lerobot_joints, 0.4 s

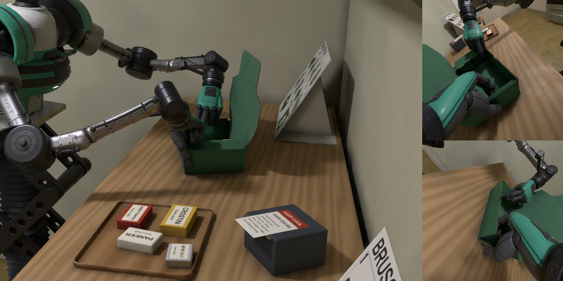R joints 38 29 -22 95 72 -87 -72, 518 -133 46, 27 7 -96, -12 99 4, 30, tips 16 22 123, 22 63 123, 8 72 124, -10 43 56, -22 42 51. L joints 57 36 -49 84 92 -80 -44, 499 98 49, -17 -6 -98, -16 99 -3, 19, tips 15 -24 126, 23 -60 124, 6 -58 123, -10 -44 57, -22 -42 51. Torso joints 269. Base. Camera 769 -1414 533, -14 94 -32, 99 16 2
{"right_j1.pos": 37.8, "right_j2.pos": 29.1, "right_j3.pos": -21.7, "right_j4.pos": 94.5, "right_j5.pos": 72.3, "right_j6.pos": -86.5, "right_j7.pos": -72.4, "right_grip.pos": 31, "right_thumb_x.pos": 15.5, "right_thumb_y.pos": 22.4, "right_thumb_z.pos": 123.4, "right_index_x.pos": 21.5, "right_index_y.pos": 62.8, "right_index_z.pos": 123.5, "right_middle_x.pos": 7.8, "right_middle_y.pos": 72.0, "right_middle_z.pos": 123.5, "right_ring_x.pos": -10.0, "right_ring_y.pos": 42.6, "right_ring_z.pos": 56.4, "right_little_x.pos": -21.8, "right_little_y.pos": 41.5, "right_little_z.pos": 50.7, "left_j1.pos": 57.4, "left_j2.pos": 35.8, "left_j3.pos": -49.0, "left_j4.pos": 83.7, "left_j5.pos": 92.1, "left_j6.pos": -80.2, "left_j7.pos": -43.7, "left_grip.pos": 20, "left_thumb_x.pos": 14.8, "left_thumb_y.pos": -24.2, "left_thumb_z.pos": 125.8, "left_index_x.pos": 22.9, "left_index_y.pos": -59.6, "left_index_z.pos": 124.5, "left_middle_x.pos": 6.1, "left_middle_y.pos": -57.7, "left_middle_z.pos": 123.5, "left_ring_x.pos": -10.0, "left_ring_y.pos": -44.3, "left_ring_z.pos": 57.5, "left_little_x.pos": -21.8, "left_little_y.pos": -41.8, "left_little_z.pos": 51.2, "t1.pos": 269.2, "forward.pos": 0.0, "left.pos": 0.0, "turn_left.pos": 0.0}

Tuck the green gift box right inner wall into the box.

{"right_j1.pos": 38.7, "right_j2.pos": 28.9, "right_j3.pos": -22.7, "right_j4.pos": 93.3, "right_j5.pos": 71.4, "right_j6.pos": -87.5, "right_j7.pos": -71.1, "right_grip.pos": 16, "right_thumb_x.pos": 12.4, "right_thumb_y.pos": 44.1, "right_thumb_z.pos": 117.5, "right_index_x.pos": 22.5, "right_index_y.pos": 62.9, "right_index_z.pos": 123.5, "right_middle_x.pos": 5.7, "right_middle_y.pos": 65.9, "right_middle_z.pos": 121.7, "right_ring_x.pos": -10.5, "right_ring_y.pos": 41.9, "right_ring_z.pos": 56.1, "right_little_x.pos": -21.4, "right_little_y.pos": 41.6, "right_little_z.pos": 50.6, "left_j1.pos": 52.0, "left_j2.pos": 43.0, "left_j3.pos": -46.8, "left_j4.pos": 96.4, "left_j5.pos": 84.4, "left_j6.pos": -68.4, "left_j7.pos": -33.0, "left_grip.pos": 0, "left_thumb_x.pos": 17.3, "left_thumb_y.pos": -51.8, "left_thumb_z.pos": 117.4, "left_index_x.pos": 21.8, "left_index_y.pos": -52.8, "left_index_z.pos": 122.4, "left_middle_x.pos": 5.7, "left_middle_y.pos": -50.9, "left_middle_z.pos": 120.9, "left_ring_x.pos": -9.9, "left_ring_y.pos": -40.7, "left_ring_z.pos": 62.1, "left_little_x.pos": -21.3, "left_little_y.pos": -39.8, "left_little_z.pos": 56.0, "t1.pos": 269.1, "forward.pos": 0.2, "left.pos": -0.1, "turn_left.pos": 0.0}
